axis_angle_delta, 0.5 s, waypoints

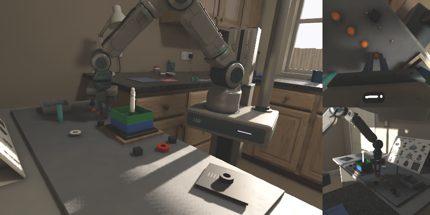R 423 -371 37, -18 -13 -98, -58 81 0, 18. Camera 965 258 295, -81 -53 -26, -56 83 7

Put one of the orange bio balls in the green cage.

position: 3.4 6.4 7.8; rotation: -0.02 0.01 1.00 16.5; gripper: 1.4
